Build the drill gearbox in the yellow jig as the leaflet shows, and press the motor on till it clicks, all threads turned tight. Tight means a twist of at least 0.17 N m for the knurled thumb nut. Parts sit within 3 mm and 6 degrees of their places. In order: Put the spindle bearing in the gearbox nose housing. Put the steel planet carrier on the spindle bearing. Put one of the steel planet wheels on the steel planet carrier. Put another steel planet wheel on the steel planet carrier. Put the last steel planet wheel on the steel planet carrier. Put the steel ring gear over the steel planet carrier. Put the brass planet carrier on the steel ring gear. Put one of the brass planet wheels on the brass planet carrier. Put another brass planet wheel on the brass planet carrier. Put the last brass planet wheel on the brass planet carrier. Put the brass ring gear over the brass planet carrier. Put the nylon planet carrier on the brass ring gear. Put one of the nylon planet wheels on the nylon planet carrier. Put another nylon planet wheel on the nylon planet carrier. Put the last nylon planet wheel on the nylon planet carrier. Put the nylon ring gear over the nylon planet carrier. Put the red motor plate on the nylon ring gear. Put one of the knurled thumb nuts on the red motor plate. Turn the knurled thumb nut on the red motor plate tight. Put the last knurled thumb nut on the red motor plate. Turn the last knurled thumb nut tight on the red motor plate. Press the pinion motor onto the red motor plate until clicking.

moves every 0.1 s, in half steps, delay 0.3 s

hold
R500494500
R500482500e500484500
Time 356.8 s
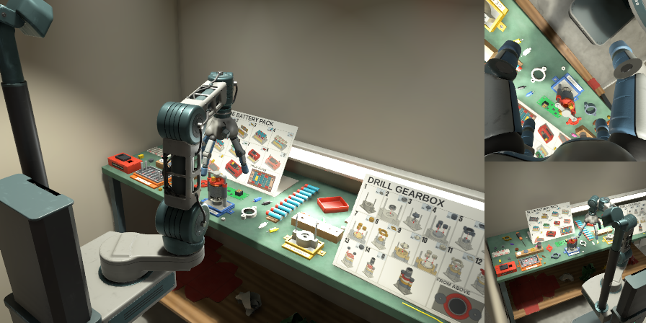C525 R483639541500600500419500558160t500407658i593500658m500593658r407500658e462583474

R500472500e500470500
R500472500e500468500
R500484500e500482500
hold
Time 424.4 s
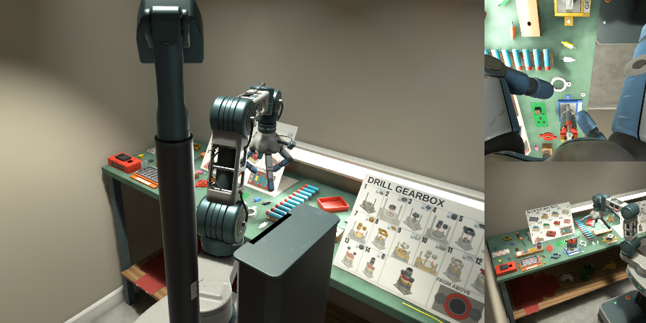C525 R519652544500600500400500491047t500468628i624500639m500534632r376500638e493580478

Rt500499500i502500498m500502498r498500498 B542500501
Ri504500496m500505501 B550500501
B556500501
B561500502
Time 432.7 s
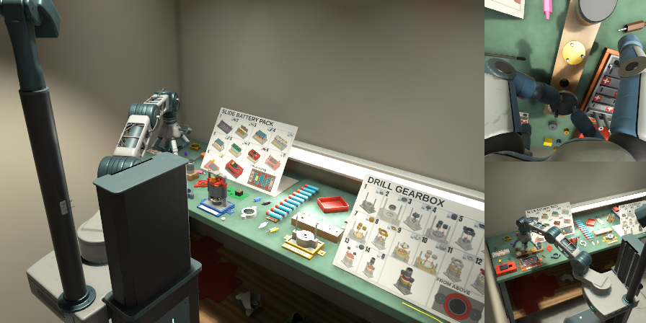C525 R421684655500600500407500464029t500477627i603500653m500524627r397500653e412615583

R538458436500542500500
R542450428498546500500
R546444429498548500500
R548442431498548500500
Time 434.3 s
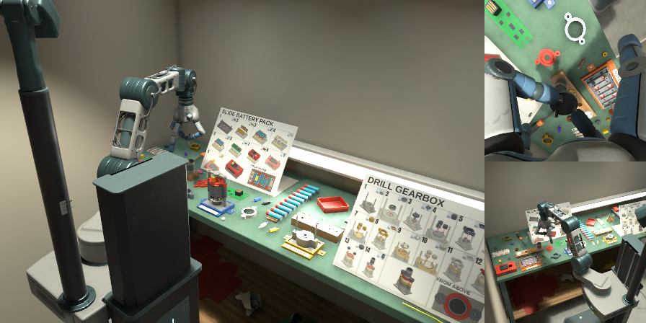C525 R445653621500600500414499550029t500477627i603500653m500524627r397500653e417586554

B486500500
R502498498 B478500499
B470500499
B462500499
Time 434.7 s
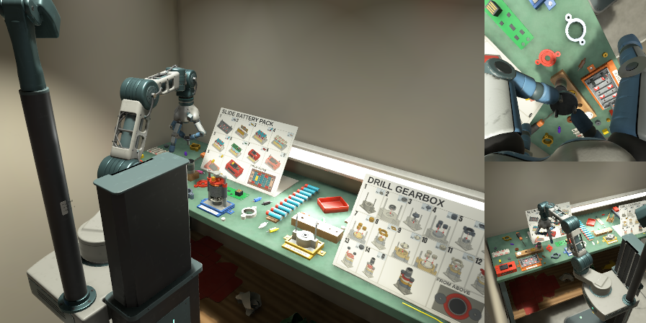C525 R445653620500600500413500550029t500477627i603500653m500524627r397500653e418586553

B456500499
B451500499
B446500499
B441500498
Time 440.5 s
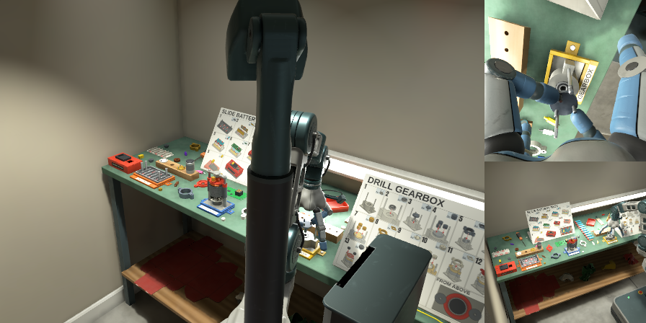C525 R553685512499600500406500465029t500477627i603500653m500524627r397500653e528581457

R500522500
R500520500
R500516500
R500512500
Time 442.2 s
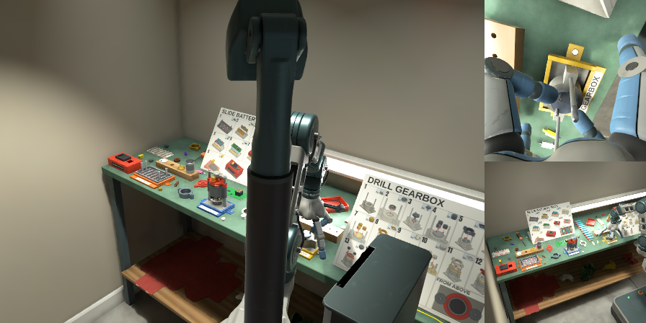C525 R553694513500600500406500466034t500473627i603500653m500527627r397500653e529583461

R500498500i509500493r492500493
R500494500i506500495
R500484500r497500497
R500476498
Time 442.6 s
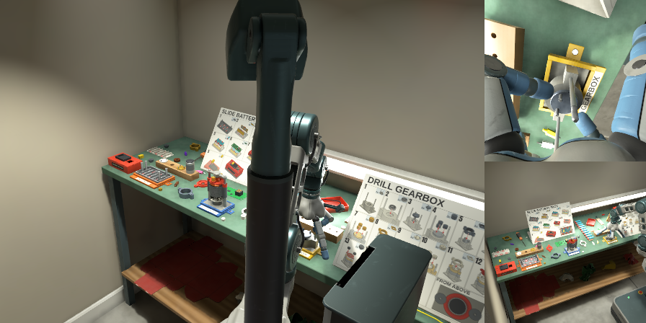C525 R553693513500600500406500466046t500467628i619500642m500532627r380500642e529583461

R500460500i501500499
R500438500
R500424500
R500420498
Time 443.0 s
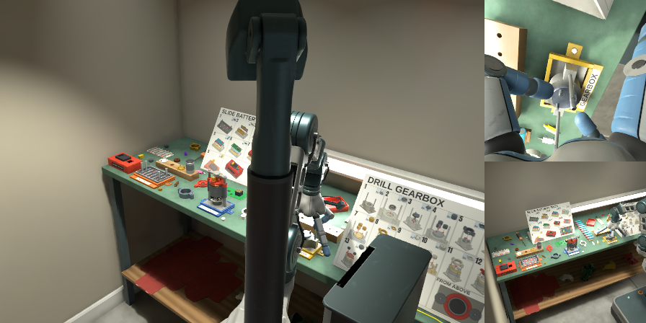C525 R553690512500600500406500466046t500467628i623500639m500532627r377500639e529583459

R500438500
R500468502
hold
hold
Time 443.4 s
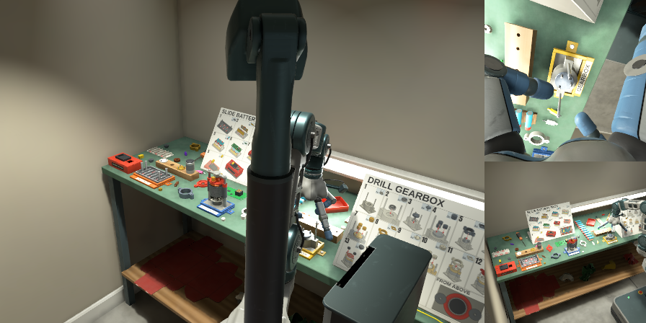C525 R553674512501600501406501466046t500467628i624500638m500532627r376500639e526580453

hold
R485494491500512500500t500506499m500494500
R469488483500526500500t500503500m500499500
R450480473500540500500t500502499i498500501m500497498r502500501
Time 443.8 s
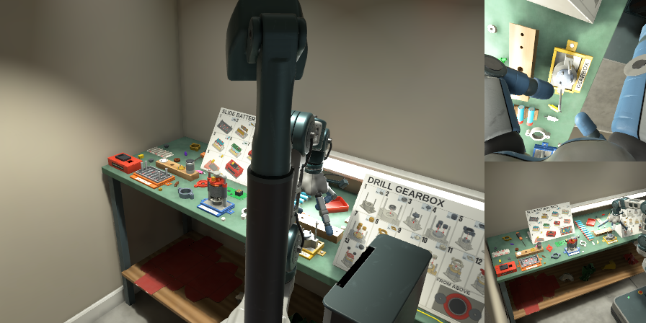C525 R553672513500600500406500466046t500467628i624500638m500532627r376500639e525580451

R437474468498552500500t500505500i500500499m500495500r500500499
R425470461498564500500i501500499r499500499
R416466456500570500500t500505500
R410464451500574502500t500504500m500495500
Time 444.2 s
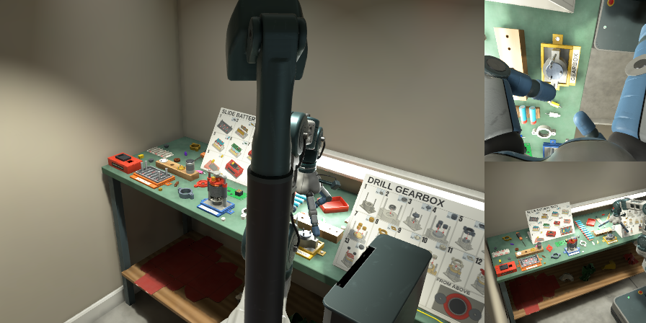C525 R546669509500600500401500487039t500471627i623500639m500529627r377500639e521579447

R410464451500576502500t500501499i498500502m500498499r501500501
R414464456498574502500t500502500i500500501m500497500r500500501
R420466458498568502500t500501499i499500501m500498499r502500501
R431470463498558502500t500500501i501500499m500500501r499500500
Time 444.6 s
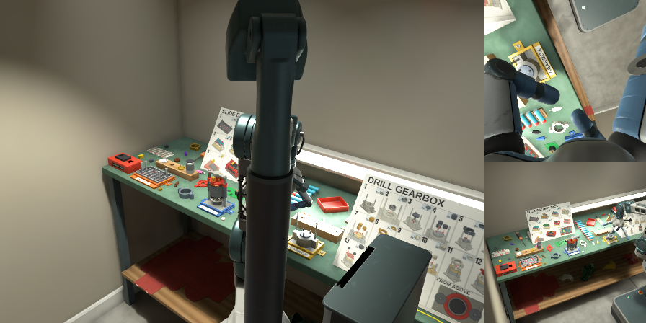C525 R528662499500600501407500538027t500478628i624500638m500523627r376500638e507578435

R443476470498548500500t500500501m500500501
R456480478498536500500
R469486485500526502500
R485492493500514502500
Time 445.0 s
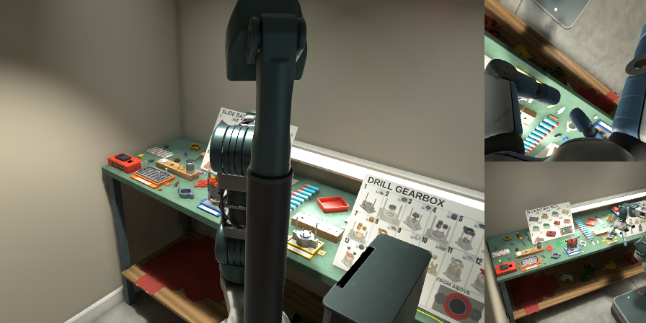C525 R513655491500600501434500575025t500478627i624500638m500522627r376500638e496579422

hold
R500500500
hold
hold
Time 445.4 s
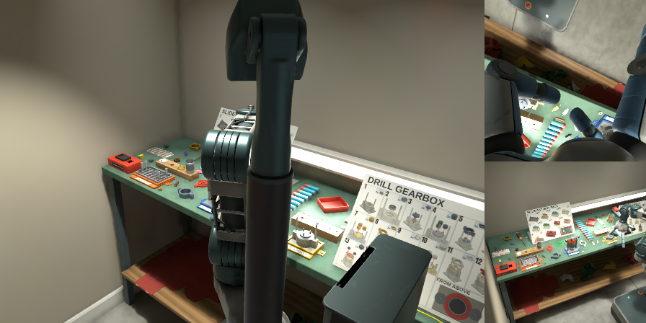C525 R507653488500600500447500585025t500478628i624500638m500522628r376500638e492580417

hold
B500500499
B500500496
B500500490
B500500483
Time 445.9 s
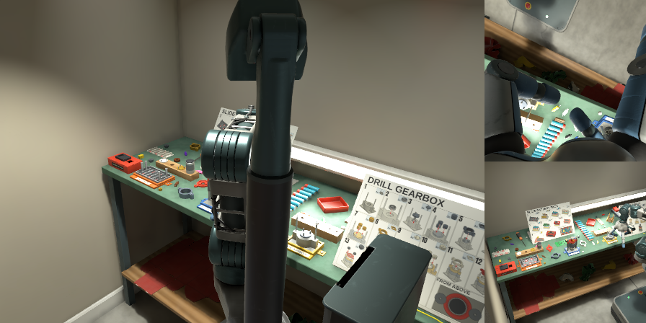C525 R507653488500600500447500585025t500478628i624500638m500522628r376500638e492580418

B500500476
B500500469
B500500463
R502500500 B500500457
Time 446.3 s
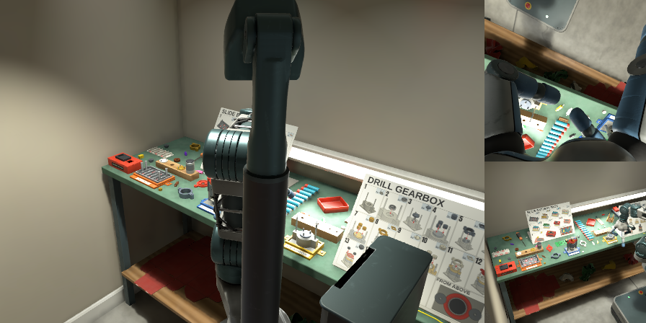C525 R511653488500600500450500587025t500478628i624500638m500522628r376500638e493580418

B500500451
B500500446
B500500441
B500500437
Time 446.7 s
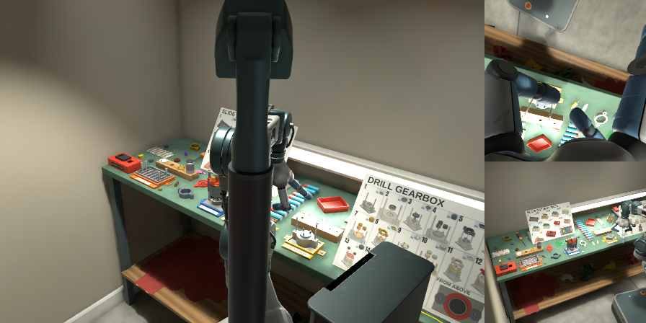C525 R523653489500600500461500592025t500478628i624500638m500522628r376500638e497580421

B500500432
B500500428
B500500425
R502500499 B500500422
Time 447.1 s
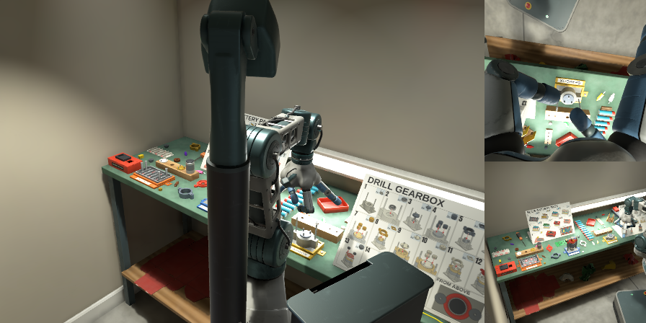C525 R542653486500600500479500598025t500478628i624500638m500522628r376500638e503580425

B500500420
B500500418
B500500417
B500500416
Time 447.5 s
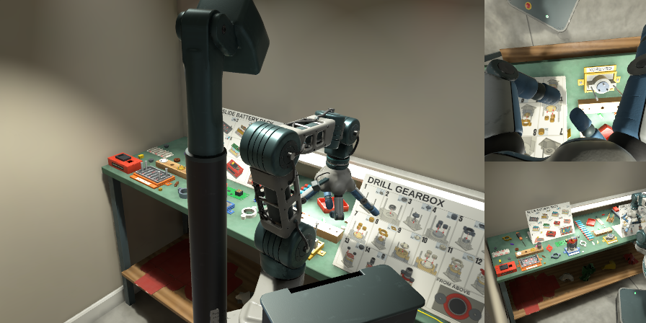C525 R562653479500600500499500600025t500478628i624500638m500522628r376500638e512580427

B500500416
B500500416
B500500418
B500500420
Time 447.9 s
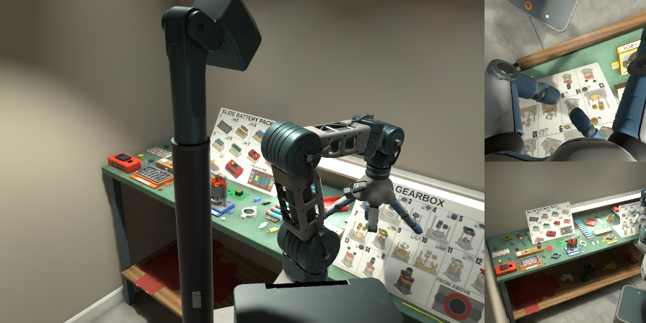C525 R586653464500600500527500596025t500478628i624500638m500522628r376500638e523580428

B500500422
B500500425
B500500428
B500500433
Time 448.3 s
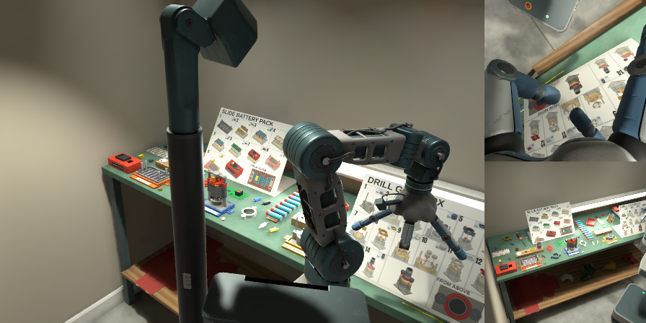C525 R604653445500600500550500587025t500478628i624500638m500522628r376500638e533580425

B500500437
B500500442
R499500502 B500500447
B500500453
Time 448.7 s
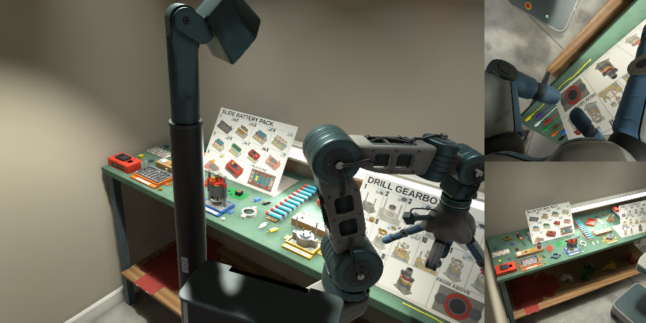C525 R614653425500600500567500574025t500478628i624500638m500522628r376500638e542580421

B500500459
B500500464
B500500471
B500500478
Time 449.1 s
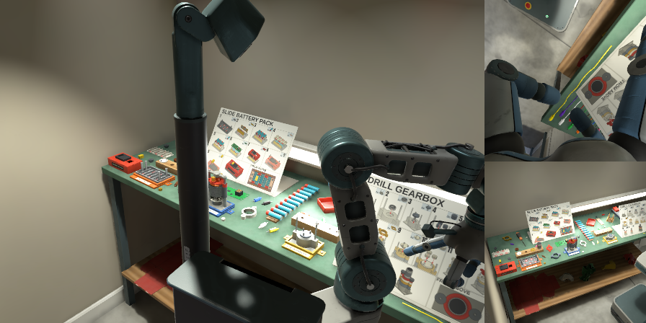C525 R619653410500600500578500562025t500478628i624500638m500522628r376500638e547580417

B500500485
R500500502 B500500491
B503500497
B513500500
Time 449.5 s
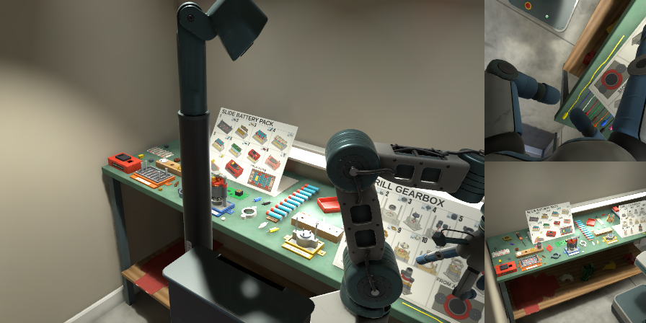C525 R621653402500600500583500556025t500478628i624500638m500522628r376500638e550580415

B529500500
B542500500
B547500500
B543500500
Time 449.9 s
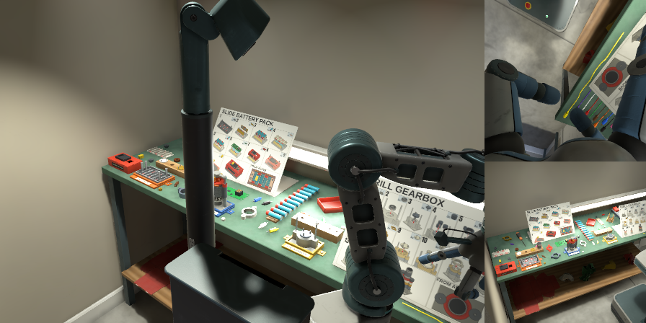C525 R623653403500600500584500555025t500478628i624500638m500522628r376500638e552580416

B533500500
R498498498 B517500500
hold
hold
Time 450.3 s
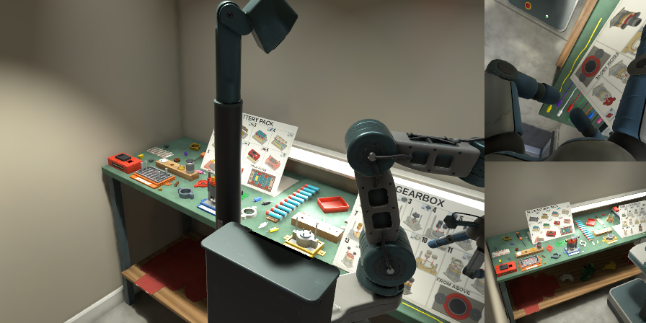C525 R635653419500600500584500555025t500478628i624500638m500522628r376500638e563580431

hold
hold
hold
hold
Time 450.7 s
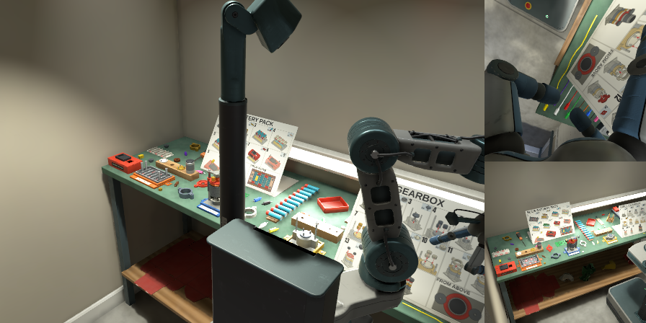C525 R636653421500600500584500555025t500478628i624500638m500522628r376500638e566580434

hold
R499484510
R496464520500498500500
R492446533
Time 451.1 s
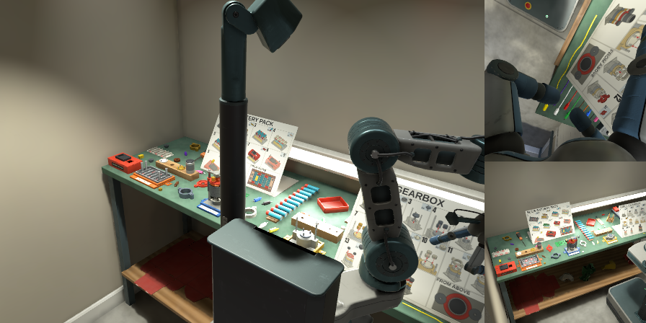C525 R637653421500600500584500555025t500478628i624500638m500522628r376500638e566580434

R493434543500496500500
R493424558500496500500
R492418570500494500500
R493418580500494502500
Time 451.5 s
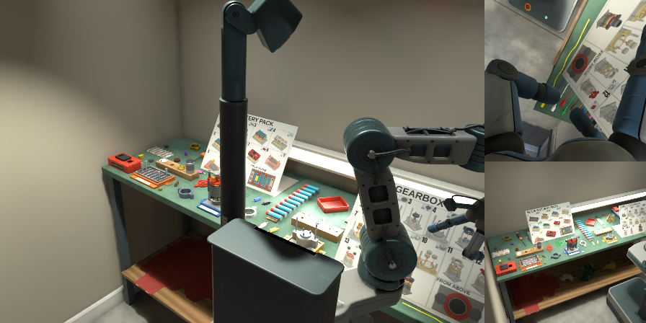C525 R635644426500600500583500555025t500478628i624500638m500522628r376500638e564580435

R494422586500496502500
R497432594502496500500
R498442600502496500500
R500456607
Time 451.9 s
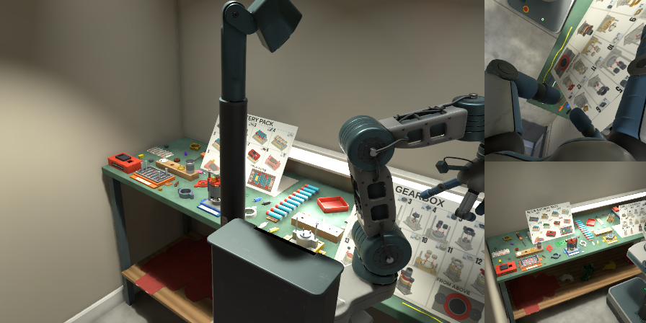C525 R634627440500600499581500559025t500478628i624500638m500522628r376500638e563580437

R501472613
R501494615502502500500
R499512615502506500500
R499532611502510500500
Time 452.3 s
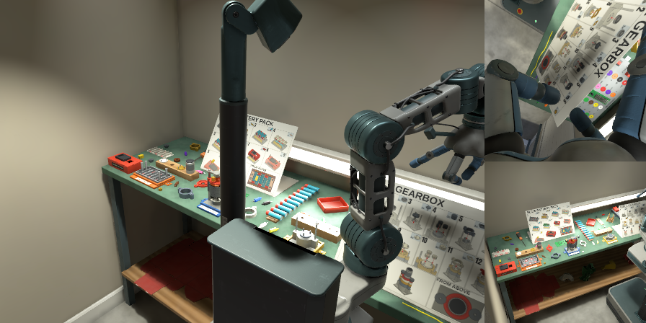C525 R633616461500600499580500560025t500478628i624500638m500522628r376500638e568578441

R498550606500512500500
R494564600500514500500
R491572592502516500500
R490580585502518500500
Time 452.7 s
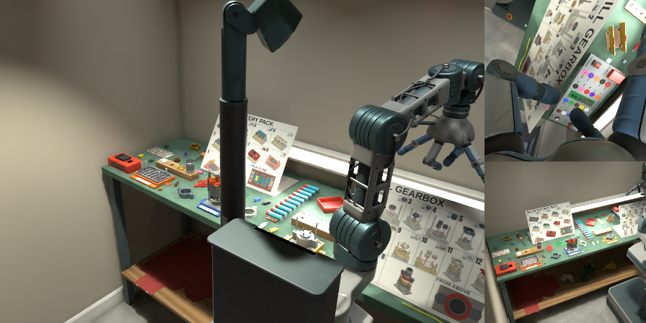C525 R633620485500600499583500556025t500478628i624500638m500522628r376500638e574577450

R488584583502520498500
R487588579502520498500
R483588577502522498500
R483590575502524498500
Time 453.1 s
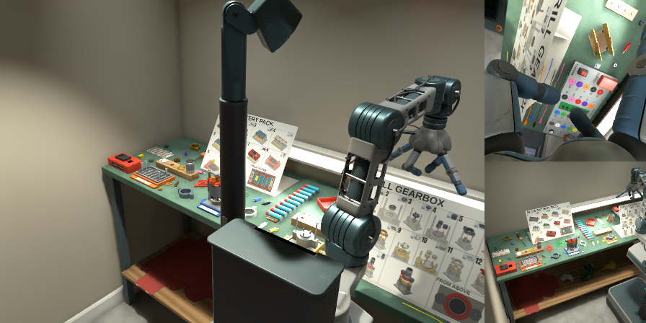C525 R631633501499600499588501547025t500478628i624500638m500522628r376500638e575578458

R481590574500524498500
R479590574500524500500
R479590572502524500500
R480586570502524498500
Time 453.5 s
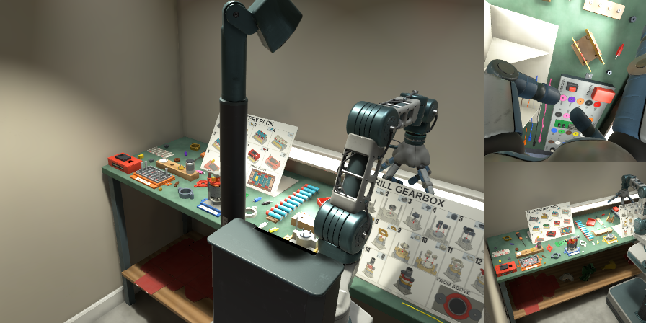C525 R627653520500600499595500530025t500478628i624500638m500522628r376500638e576580468

R480580568502522498500
R481568560502520500500
R484558548502516500500
R490544537502512498500
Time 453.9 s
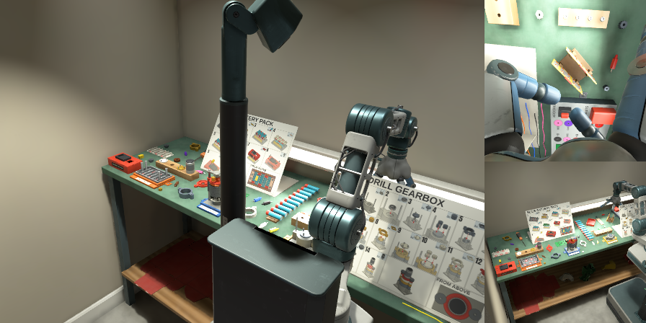C525 R623671534500600499599500513025t500478628i624500638m500522628r376500638e579585480

R491530525502508498500
R494516513502504500500
hold
hold
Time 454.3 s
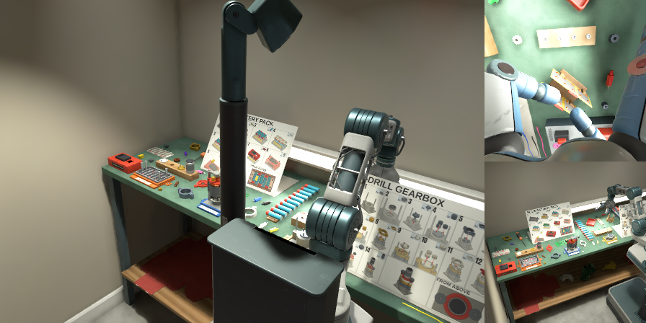C525 R620682544500600499600500502025t500478628i624500638m500522628r376500638e581590489

hold
R487500505496514502500
R474500513487530505500
R467500520473538511500
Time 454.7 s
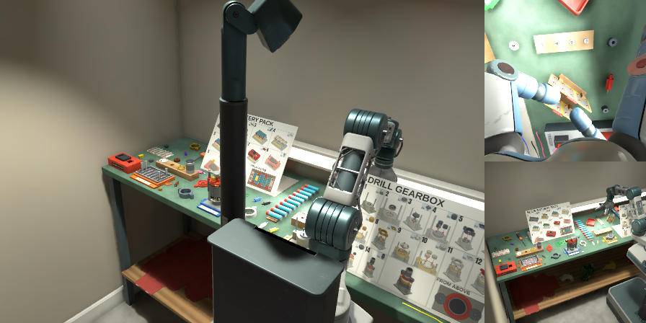C525 R619683545500600500600500501025t500478628i624500638m500522628r376500638e581591490

R467502524458540517500
R469504525452540518500
R467504522456538513500
R470502517471532505500
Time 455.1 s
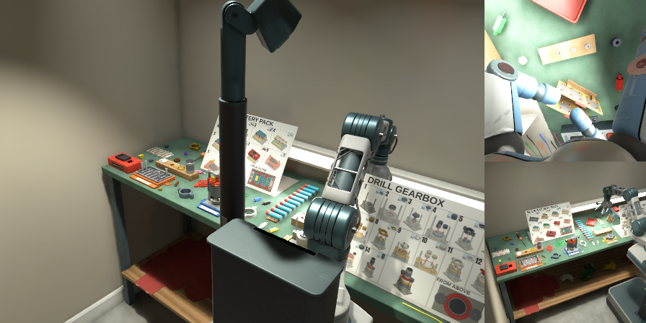C525 R614682548493599487598504480025t500478628i624500638m500522628r376500638e581595496

R477502511484526498500
R485500508492516497500
hold
hold
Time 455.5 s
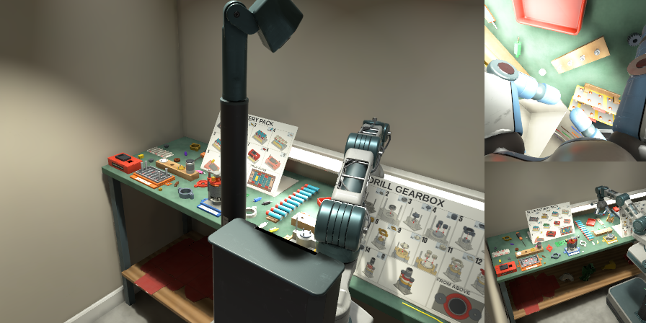C525 R608683551481592465589502455025t500478628i624500638m500522628r376500638e587615510

hold
hold
R498506502502500500500
R498512502502498500500
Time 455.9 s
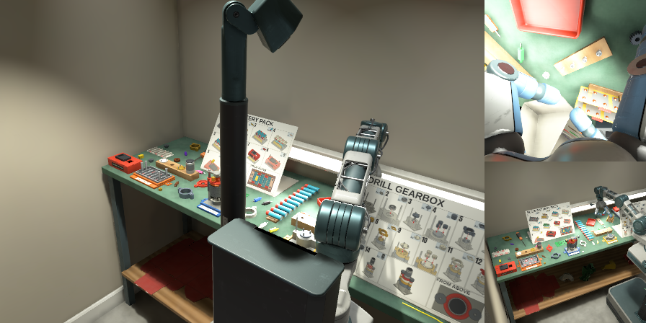C525 R606683552480591464587500451025t500478628i624500638m500522628r376500638e587618511

R496518502
R498522502
R500522500
R500522500
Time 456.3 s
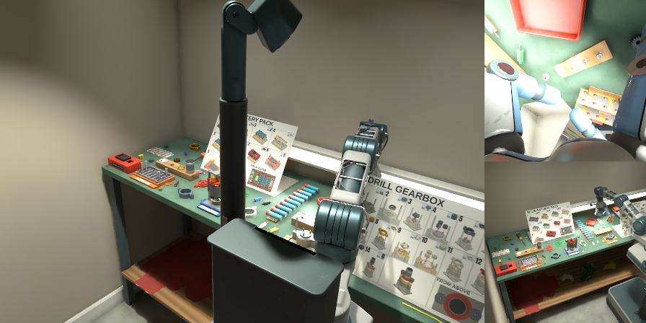C525 R606685552480591465587500451025t500478628i624500638m500522628r376500638e586618511

R502518500
R500512500
R501504494
R501500488
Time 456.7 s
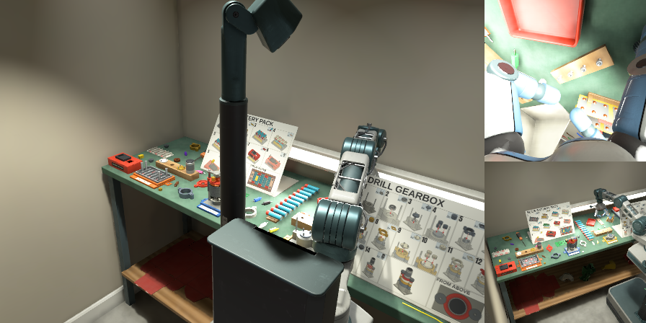C525 R606689552480591465587500451025t500478628i624500638m500522628r376500638e586619512

R506500483
R507500479
R507500477
R505500474
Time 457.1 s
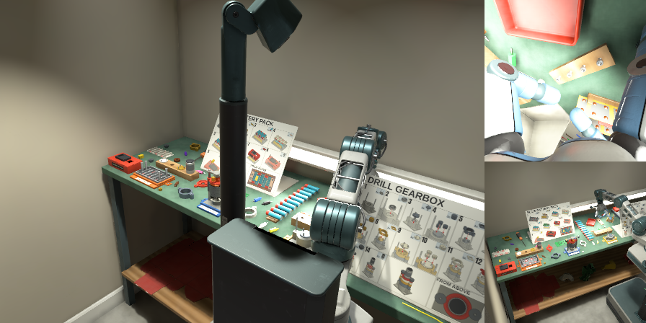C525 R606690551480591465587500451025t500478628i624500638m500522628r376500638e585619512

R507500475
R507500475
R507500475
R505500476
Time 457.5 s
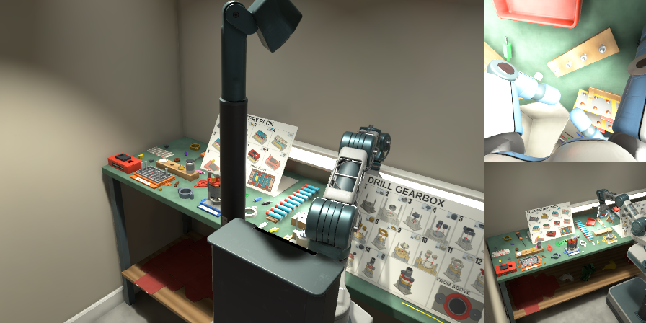C525 R608690547480592465587500451025t500478628i624500638m500522628r376500638e584614510

R504500486
R500498496
R500494504
R497488506
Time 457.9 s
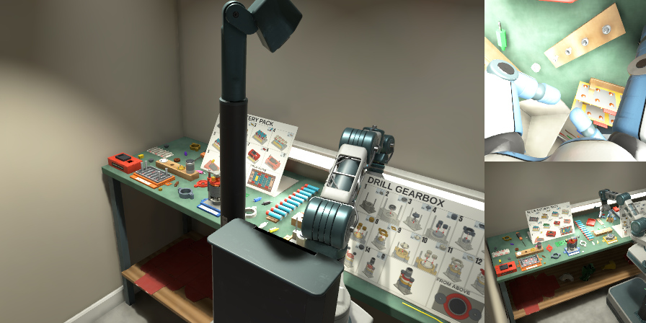C525 R609690542480592465587500451025t500478628i624500638m500522628r376500638e583610508

R497482506
R500478504
R500472502
R500468502
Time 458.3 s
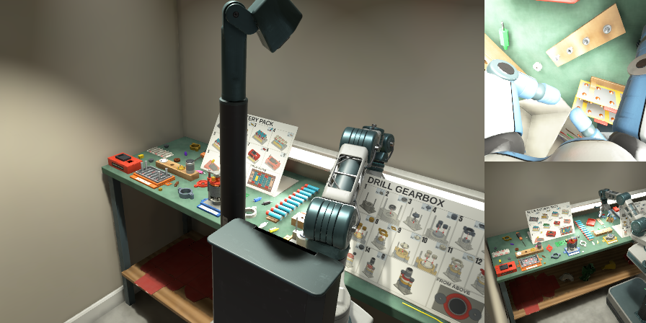C525 R609689542480591465587500452025t500478628i624500638m500522628r376500638e583610508

R500478502
hold
R498498502
hold
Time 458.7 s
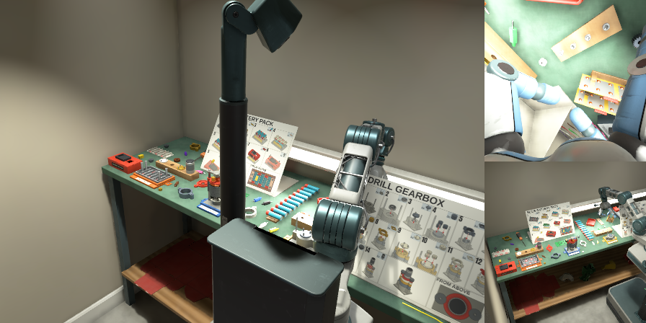C525 R609683542480592465588500452025t500478628i624500638m500522628r376500638e585608506

hold
R510508499500498500500
R518516498500494500500
R518522498
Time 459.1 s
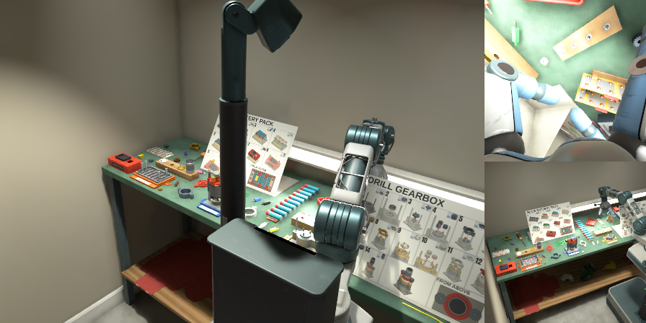C525 R608682543480591465587500451025t500478628i624500638m500522628r376500638e586607506

R508522499
R498522502
R498522502
R502516500
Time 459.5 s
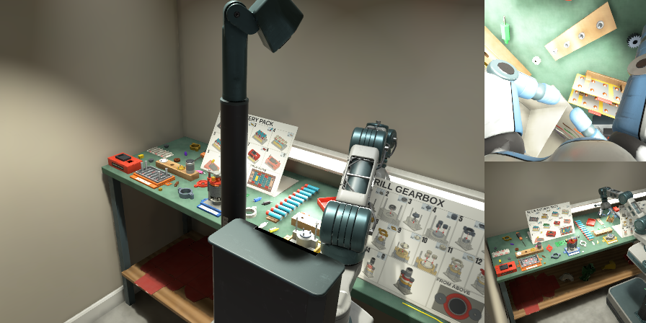C525 R612686542481591464589500454025t500478628i624500638m500522628r376500638e589609505

R502510498
R499506494
R499502488
R500500480e487486494
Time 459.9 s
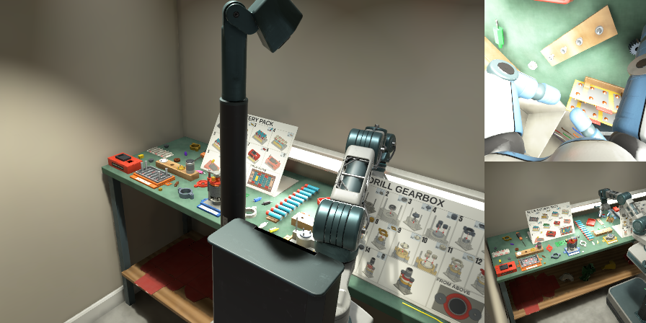C525 R611690542481591464589500454025t500478628i624500638m500522628r376500638e587611507

R501500476
R501500474
R501500474
hold
